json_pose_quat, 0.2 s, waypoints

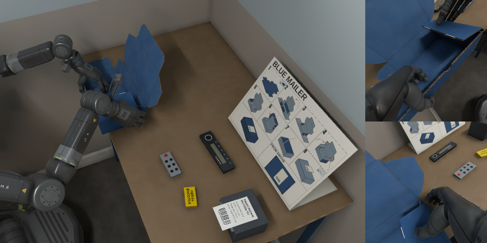R 609 -127 945, 41 63 -66, 47 -76 -44, 77, tips 15 -3 124, 21 89 126, 4 89 125, -13 90 122, -27 90 109. L 540 88 886, -25 -5 -97, -85 49 20, 50, tips 16 -20 124, 21 -78 125, 4 -91 123, -12 -87 121, -28 -85 109. Base. Camera 243 -923 1941, 37 50 -78, 80 -60 0
{"right": {"position": [0.609, -0.127, 0.945], "rotation": [0.299, -0.895, -0.168, -0.283], "gripper": 0.077, "thumb": [0.015, -0.003, 0.124], "index": [0.021, 0.089, 0.126], "middle": [0.004, 0.089, 0.125], "ring": [-0.013, 0.090, 0.122], "little": [-0.027, 0.090, 0.109]}, "left": {"position": [0.540, 0.088, 0.886], "rotation": [0.123, 0.503, -0.854, -0.044], "gripper": 0.050, "thumb": [0.016, -0.020, 0.124], "index": [0.021, -0.078, 0.125], "middle": [0.004, -0.091, 0.123], "ring": [-0.012, -0.087, 0.121], "little": [-0.028, -0.085, 0.109]}, "base": [0.000, 0.000, 0.000]}

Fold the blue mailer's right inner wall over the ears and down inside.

{"right": {"position": [0.613, -0.127, 0.944], "rotation": [0.304, -0.886, -0.188, -0.295], "gripper": 0.079, "thumb": [0.015, -0.002, 0.123], "index": [0.021, 0.093, 0.126], "middle": [0.004, 0.093, 0.125], "ring": [-0.013, 0.094, 0.122], "little": [-0.028, 0.094, 0.107]}, "left": {"position": [0.532, 0.091, 0.869], "rotation": [0.145, 0.503, -0.849, -0.066], "gripper": 0.046, "thumb": [0.016, -0.021, 0.124], "index": [0.021, -0.076, 0.125], "middle": [0.004, -0.083, 0.125], "ring": [-0.012, -0.077, 0.122], "little": [-0.028, -0.079, 0.109]}}
